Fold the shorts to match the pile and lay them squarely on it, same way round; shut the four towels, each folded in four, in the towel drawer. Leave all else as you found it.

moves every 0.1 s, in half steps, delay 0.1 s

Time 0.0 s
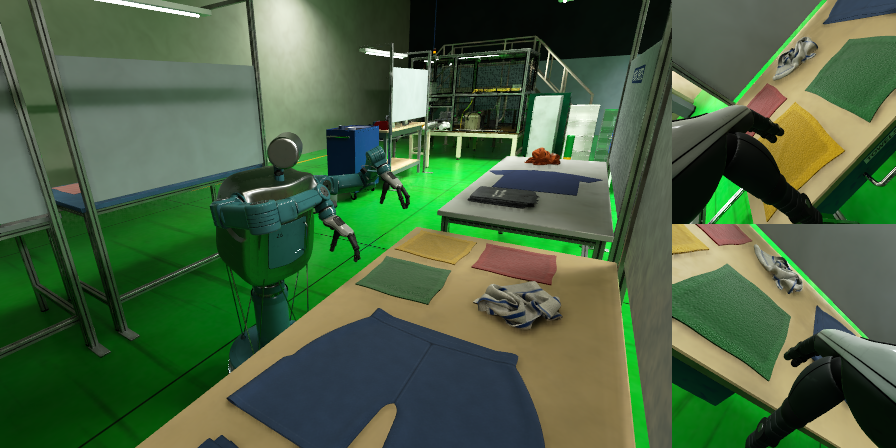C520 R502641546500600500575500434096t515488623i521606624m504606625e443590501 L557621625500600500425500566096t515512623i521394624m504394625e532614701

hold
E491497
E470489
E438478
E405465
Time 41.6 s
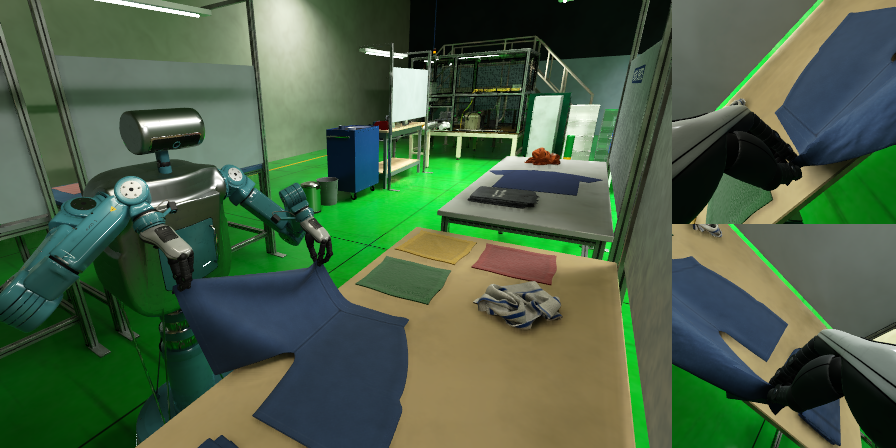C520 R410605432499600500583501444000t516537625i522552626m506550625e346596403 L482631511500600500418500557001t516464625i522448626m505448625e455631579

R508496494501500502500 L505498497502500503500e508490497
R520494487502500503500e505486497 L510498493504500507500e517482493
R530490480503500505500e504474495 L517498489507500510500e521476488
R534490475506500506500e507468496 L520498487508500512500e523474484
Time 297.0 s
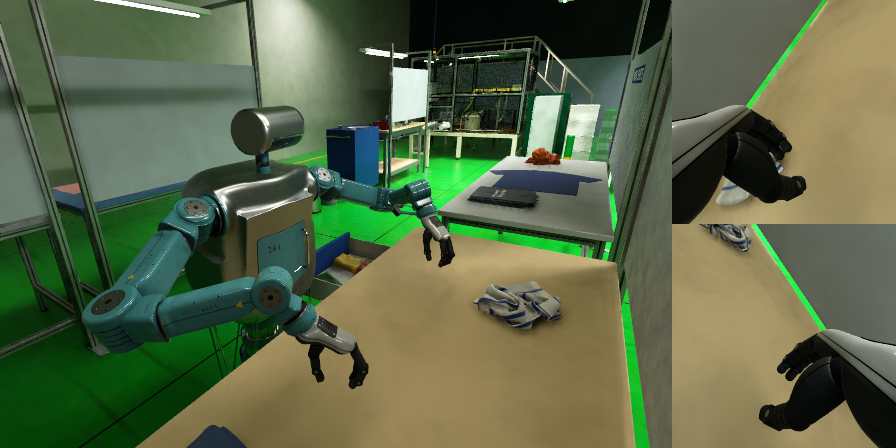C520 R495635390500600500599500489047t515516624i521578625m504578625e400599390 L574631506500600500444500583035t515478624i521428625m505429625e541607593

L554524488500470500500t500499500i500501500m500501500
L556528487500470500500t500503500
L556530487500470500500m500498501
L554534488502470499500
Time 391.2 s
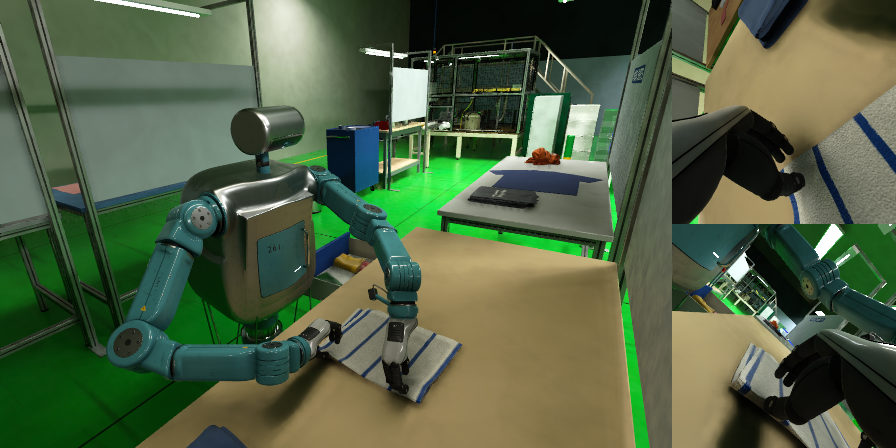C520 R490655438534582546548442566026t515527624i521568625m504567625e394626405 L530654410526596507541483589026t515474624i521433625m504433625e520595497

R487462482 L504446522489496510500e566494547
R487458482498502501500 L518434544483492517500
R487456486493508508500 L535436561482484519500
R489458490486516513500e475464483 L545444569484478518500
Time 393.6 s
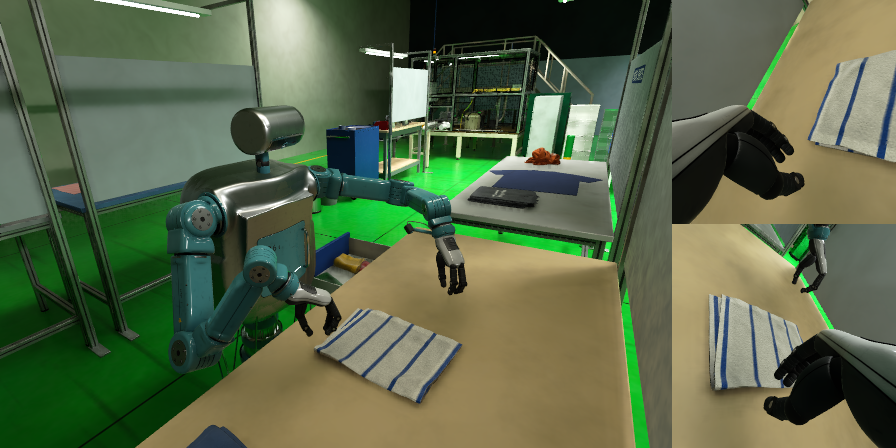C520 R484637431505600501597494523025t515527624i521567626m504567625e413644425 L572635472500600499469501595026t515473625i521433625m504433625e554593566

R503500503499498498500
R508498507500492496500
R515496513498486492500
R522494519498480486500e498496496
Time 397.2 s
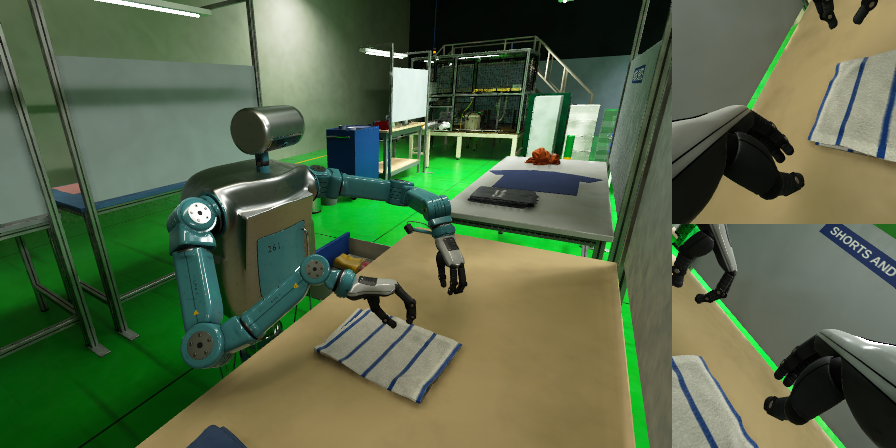C520 R530630426546588487586453480025t515527624i521567626m504567625e426634414 L572635472500600500470501595026t515473625i521433625m504433625e554593566

R469538495517520536500e524502513
R470532496515520533500e524502513
R470528496513520529500e521502512
R472522497510520526500e518502511
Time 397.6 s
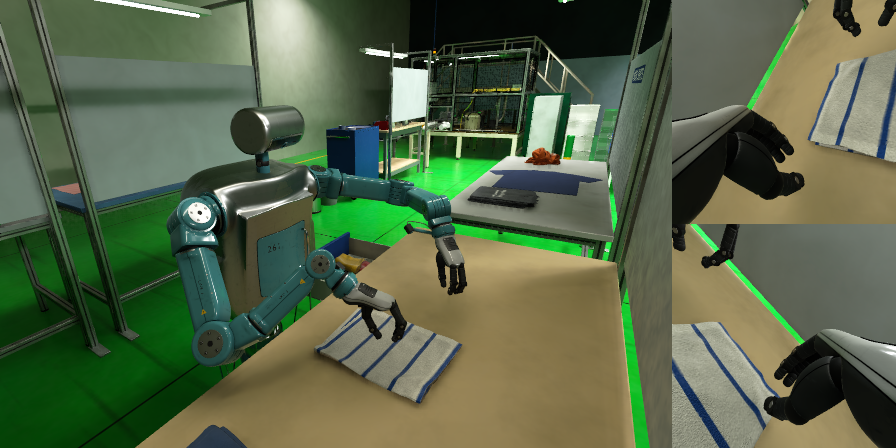C520 R523638425521598494590478463025t515527624i521567626m504567625e431634417 L572635471500600500470501595026t515473625i521433625m504433625e554593566

R473516499508518523500e516500510
R476512500507514519500e513500509
R482510499507512515500
R487508500505510511500
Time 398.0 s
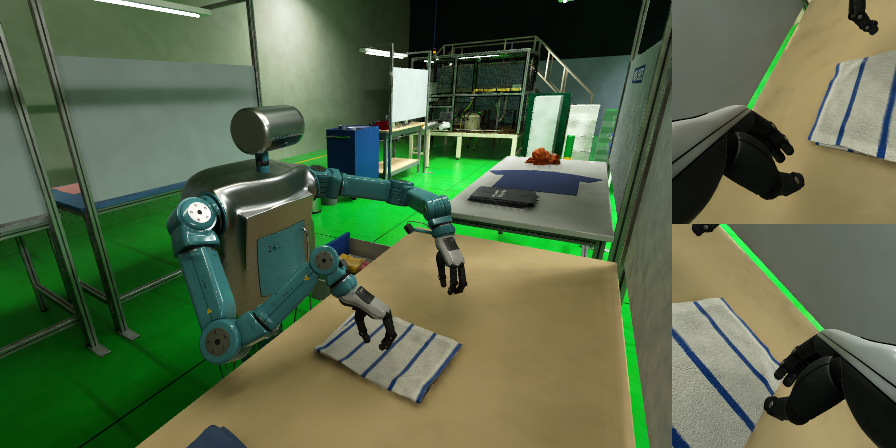C520 R517642425505600498587495452025t515527624i521567626m504567625e434634419 L572635472500600499470501595026t515473625i521433625m504433625e553593566

R489504501503506507500
R494502501
R498500501501502502500
hold
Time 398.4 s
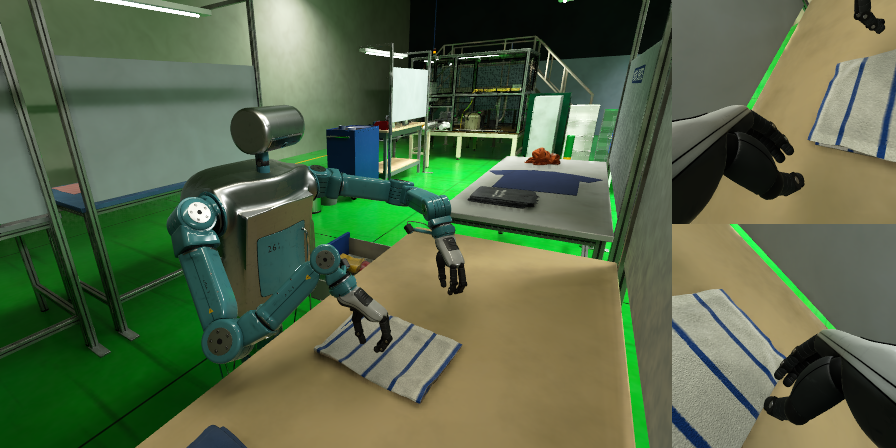C520 R515643425501600500586500448025t515527624i521567626m504567625e435635420 L572635471500600499470501595026t515473625i521433625m504433625e554593566

R500500500
hold
Rt500496501i500504500m500503501 L498500501t500503500i500497500m500497500
R500504500t500491501i500509500m500509501 L490502498500496500500t500508500i500491500m500492500
R502508499t500489500i500511500m500510500 L481504498500492500500t500511500i500489500m500490500
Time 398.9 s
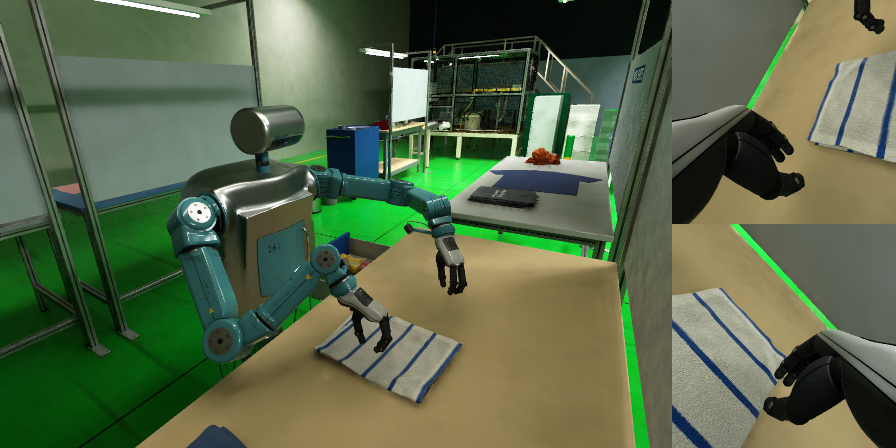C520 R515643425500600500585500448029t515525624i521569626m504569625e436635420 L572635472500600499469501595029t515475625i521432625m504431625e553593566

R501510497 L471504496501488502500m500492500
R501512497498498501500 L467506495501486502500
R502514499t500499500 L464510493500484500500
R502516499m500501500 L459514493500482500500
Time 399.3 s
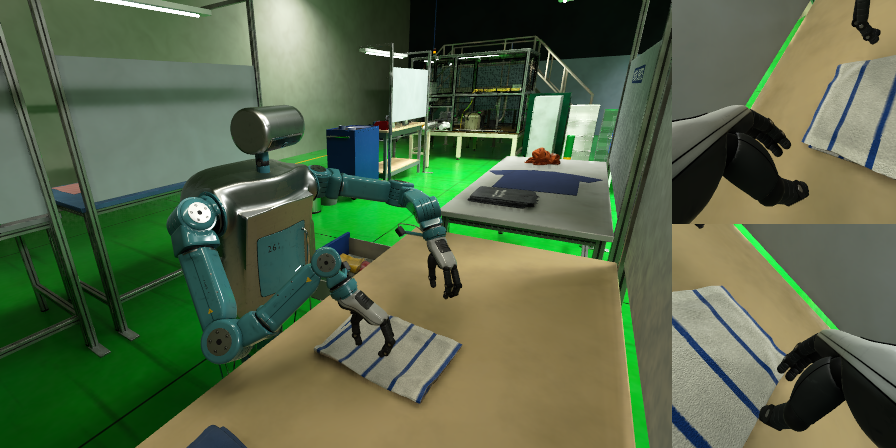C520 R515645425500600500586500448048t515515624i521578626m504578625e435635420 L566636471500600500461500592048t515484625i521422625m504422625e553593566

R502518499 L458516491500482500500
R502518499 L460520490500482500500
R503516501 L463522491500482500500
R503516501 L465522490500482500500
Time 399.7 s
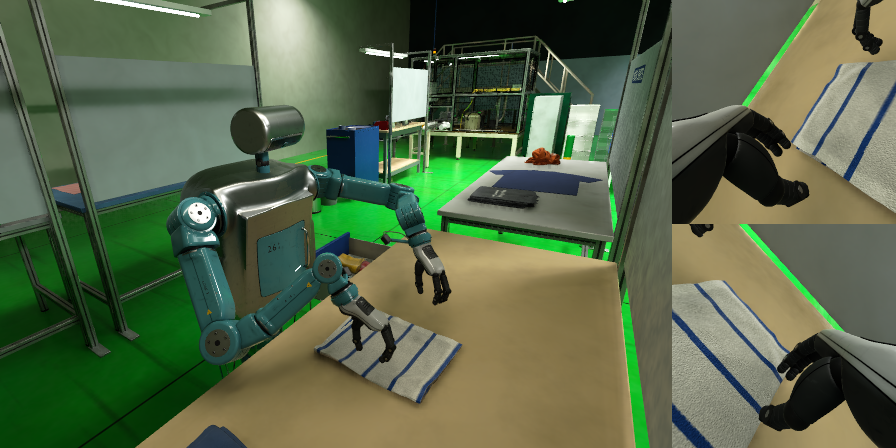C520 R515649425500600500586500448048t515515624i521578626m504578625e433636421 L557640469500600500449500586048t515485625i521422625m504422625e553596563

R503518501 L466522489500480500500
R502518499 L466524489503480501500
R502516499 L468526488503482501500
R500516500 L470530487500482500500
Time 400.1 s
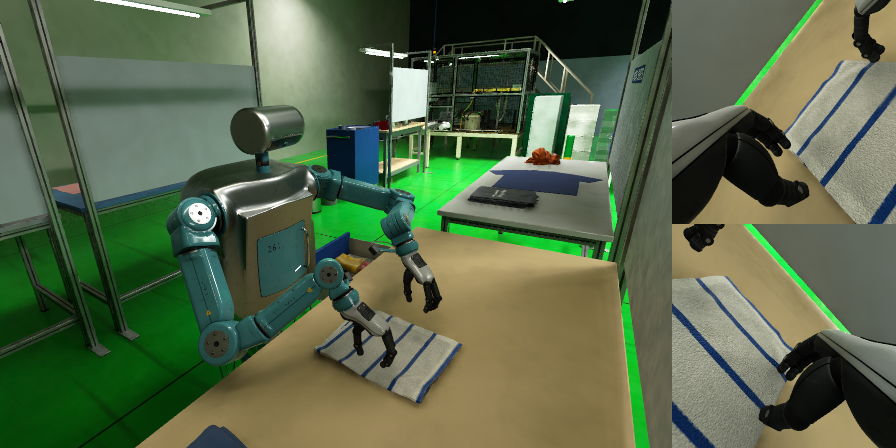C520 R516652425500600500586500448048t515515624i521578626m504578625e432637421 L550644466500600500437499578048t515485625i521422625m504422625e552600558

R501516502 L473534488500482500500
R501516502 L475536489500482500500e491520471
R500516500 L483536492500484500500
R500514500 L491534495500490500500
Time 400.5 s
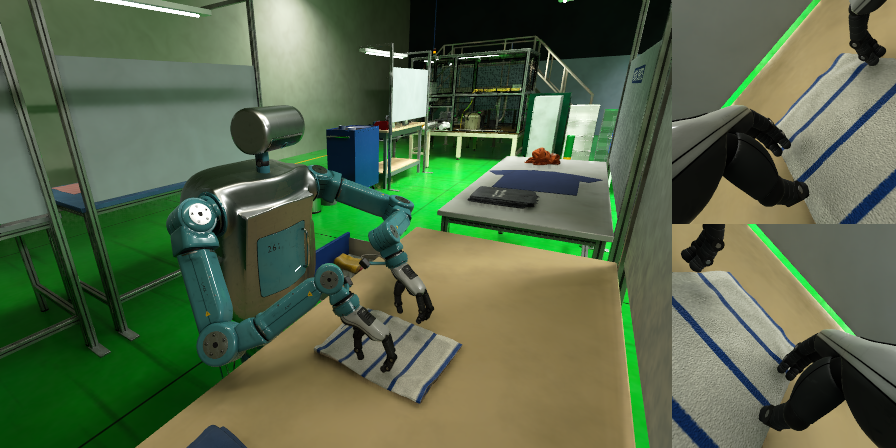C520 R516656425500600500586500448048t515515624i521578626m504578625e431638422 L545652464499600500427499569048t515485625i521422625m504422625e550605552

R500510500 L497530499500494500500
R500508500 L498524501
L500514500
hold
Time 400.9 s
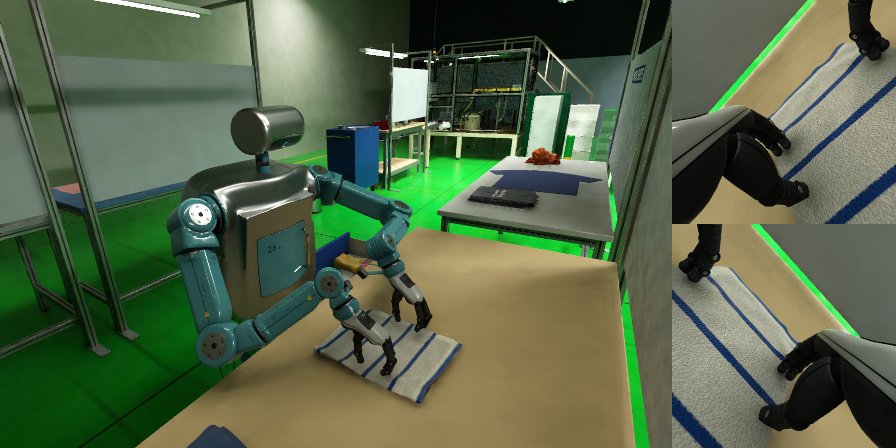C520 R516658425500600500586500448048t515515624i521578626m504578625e430639422 L544657464500600500425500566048t515485625i521422625m504422625e548609550

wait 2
R500502500
R500504500 L500504500
R500506500 L500506500
R500508500 L500508500
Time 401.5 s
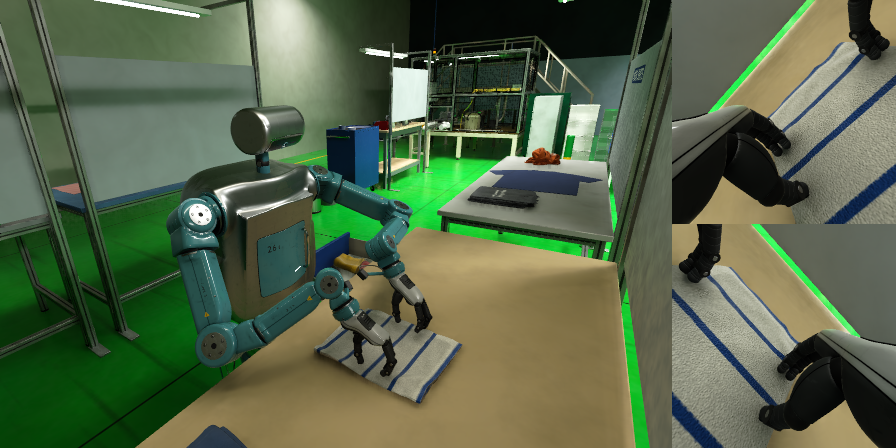C520 R516658425500600500586500448048t515515624i521578626m504578625e430639422 L544658464500600500425500566048t515485625i521422625m504422625e548609550

R500510500 L500510500
R501510502 L500510500
R501510502 L500510500
R500510500502502499500 L500510500
